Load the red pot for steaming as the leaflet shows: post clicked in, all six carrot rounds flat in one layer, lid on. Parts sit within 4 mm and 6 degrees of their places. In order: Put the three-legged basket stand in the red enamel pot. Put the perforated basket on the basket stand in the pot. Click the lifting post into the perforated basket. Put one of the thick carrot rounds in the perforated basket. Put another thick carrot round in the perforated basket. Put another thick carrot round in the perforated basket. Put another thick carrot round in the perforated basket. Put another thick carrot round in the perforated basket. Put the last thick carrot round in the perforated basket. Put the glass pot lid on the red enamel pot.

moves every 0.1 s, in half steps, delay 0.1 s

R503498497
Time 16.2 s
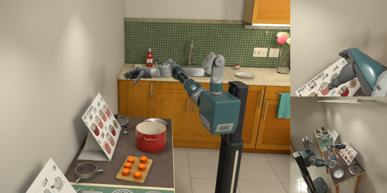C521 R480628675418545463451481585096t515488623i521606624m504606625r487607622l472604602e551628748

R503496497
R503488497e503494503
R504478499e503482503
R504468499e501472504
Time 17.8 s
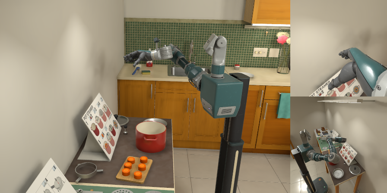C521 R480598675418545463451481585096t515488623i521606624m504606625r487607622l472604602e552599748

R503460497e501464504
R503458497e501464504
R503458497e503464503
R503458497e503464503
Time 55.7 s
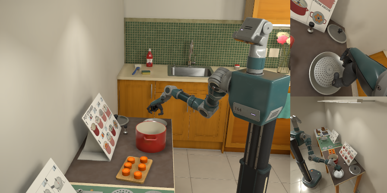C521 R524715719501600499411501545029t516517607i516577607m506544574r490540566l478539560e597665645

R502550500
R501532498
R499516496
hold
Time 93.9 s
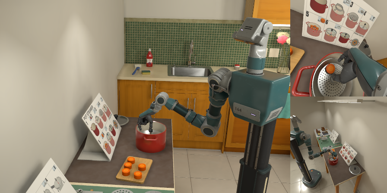C521 R504696647502599484410508544030t515516625i515577625m507544574r490540566l478539559e596682621

R488466468500494500500
R481478449500488502500
R474486432500482502500
R469494419502476501500
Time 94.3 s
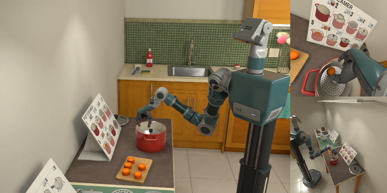C521 R500691637502599485407508536030t515516625i515577625m507544574r490540566l478539559e592682621

R462500409503472503500
R461508405503468503500
R462514402501468504500
R463524406501470504500
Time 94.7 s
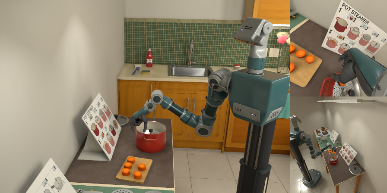C521 R493692620503599488402505517030t515516625i515577625m507544574r490540566l478539559e587682618

R467538413501470504500
R473552428501470504500
R482562445501474504500
R489566464501480504500
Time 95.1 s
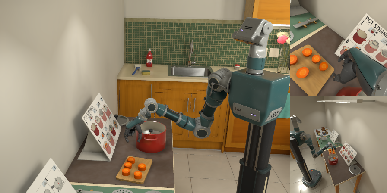C521 R485703602504599490400503493030t515516625i515578625m507544574r490540566l478539559e584683615

R495562479499488502500
R500550492499494502500
R503534497
R504518501
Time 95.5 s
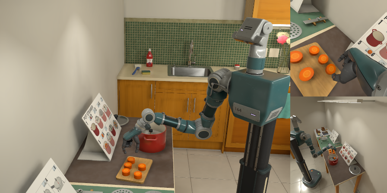C521 R483713599503599490401502487030t515516625i515577625m507544574r490540566l478539559e586684614

hold
R502500500
hold
hold
hold
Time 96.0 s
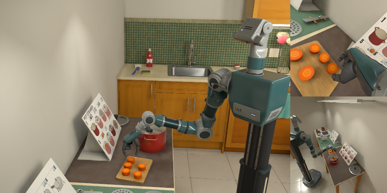C521 R484715599503599490401501487030t515516625i515577625m507544574r490540566l478539559e586684613

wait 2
R502502500t500498500i500502500
R502508501
R504516501501500498500
R504522499
R502524500
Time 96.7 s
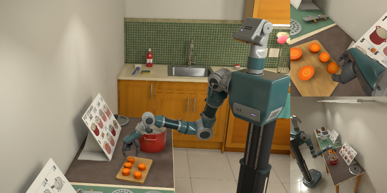C521 R484717599504599490401503487032t515514625i515579625m507544574r490540566l478539559e587684613

R502524500
R502518500
R502512500
hold
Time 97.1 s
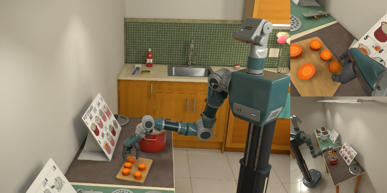C521 R484722599504599490401503487032t515514625i515579625m507544574r490540566l478539559e587684613

hold
hold
Rt500506500i500495500
hold
Rt500506500i500495500
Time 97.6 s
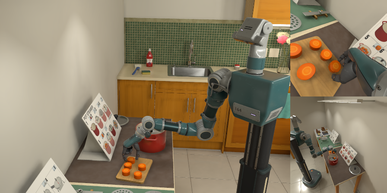C521 R484723599504599490401503487027t515518625i515576625m507544574r490540566l478539559e587684613

Rt500505500i500495500
Rt500504500i500495500
Rt500501500i500499500
Rt501505499i501495499m500500499r500500499
Rt501509498i501491498m500500497r500500497l501500497
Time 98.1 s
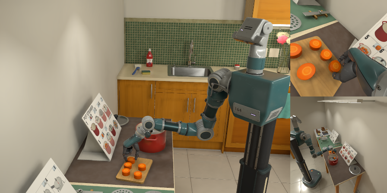C521 R484723599504599490401503487022t515521625i515573625m507544574r490540565l478539559e587684613

R502494500t501511498i501490498
R504486499t501512498i501489498m500500497r500500497
R504474499m500500497r500500497l501500498
R502462500500498502500m500500497l501500498
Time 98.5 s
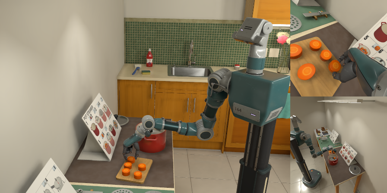C521 R484719599504599490401502487021t515522625i515572625m507544570r490540562l479539556e587684613

R503446503500494500500m500500497r500500497l500500498e488494511
R508432508500490500500m500500497r500500497l500500498
R515420517500484500500
R524416529500478500500i501488498m500500497r500501498l500501498
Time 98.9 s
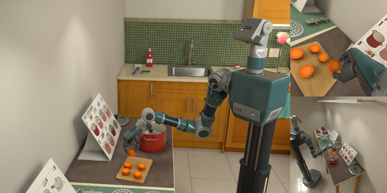C521 R485706601504600491402502480021t515522625i515572625m507544566r490540559l479539554e585682618

R532422543498476500500i502488498m500500497
R539432556498476500500r500501498
R548446568500476500500m500501498r499501499l500501499
R554460575500474498500
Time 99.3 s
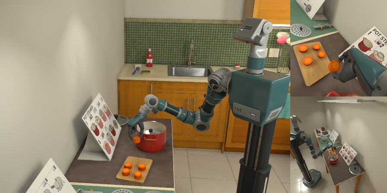C521 R493692613505600492407501463021t515522625i515572625m507544563r490541557l479541552e587676630

R558474580500474498500e531476542
R558486582500474500500r500502499l500501499
R555496577500478500500
R549504570500480498500
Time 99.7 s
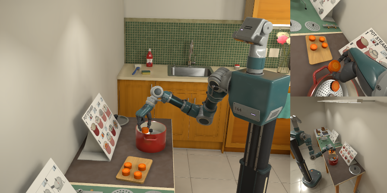C521 R507688632506600493417501445021t515522625i515572625m507545563r490543556l478542551e595671638

R540512558500486498500
R529520542500492500500
R519532524
R508546508
